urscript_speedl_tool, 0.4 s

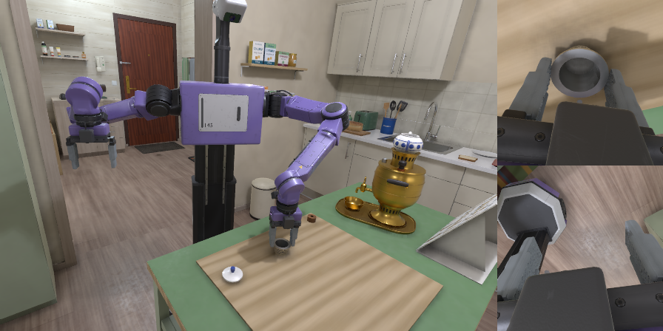R -457 294 758, 0 100 0, -97 0 -26, 94. L 146 527 738, 0 100 0, -99 0 -13, 61. Base. Camera 578, 2 34 94, 100 -6 0

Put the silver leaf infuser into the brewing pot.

speedl(in_tool([0.000, 0.000, 0.000, 0.00, 0.00, 0.00]), a=5) # right
rq_move(0) # right
speedl(in_tool([0.001, -0.002, -0.042, 0.00, 0.00, 0.00]), a=5) # left
rq_move(148) # left
set_base([0.000, 0.000, 0.000])
